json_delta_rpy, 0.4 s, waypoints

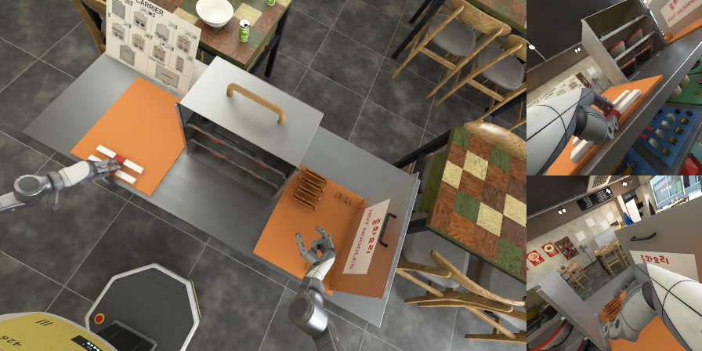R 605 -407 276, 63 62 -46, 70 -71 0, 31, tips 13 18 134, 16 84 136, 6 47 80, -11 44 71. L 492 346 10, 38 -18 -90, -82 38 -43, 32, tips 23 -70 120, 26 -119 132, 7 -117 135, -11 -43 71. Base. Camera 382 -204 1077, 37 1 -93, 44 -88 17

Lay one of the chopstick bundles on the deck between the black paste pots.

{"right": {"position": {"x": 0.0, "y": 0.0, "z": -0.1}, "thumb": {"thumb_x": -0.3, "thumb_y": 0.0, "thumb_z": 0.0}, "index": {"index_x": -0.1, "index_y": -0.2, "index_z": 0.0}, "middle": {"middle_x": -0.2, "middle_y": 0.2, "middle_z": -0.4}, "ring": {"ring_x": 0.0, "ring_y": 0.2, "ring_z": -0.4}}, "left": {"position": {"x": 0.0, "y": -0.1, "z": -2.4}, "rotation": {"roll": 0.1, "pitch": 0.0, "yaw": 0.1}, "grip": 0.28, "thumb": {"thumb_x": -0.2, "thumb_y": 0.0, "thumb_z": 0.0}, "index": {"index_x": -0.1, "index_y": 0.7, "index_z": 0.6}, "middle": {"middle_x": 0.0, "middle_y": 8.0, "middle_z": 1.0}, "ring": {"ring_x": 0.0, "ring_y": -0.7, "ring_z": -0.4}}, "base": {"forward": 0.0, "left": -0.1, "turn_left": 0.0}}
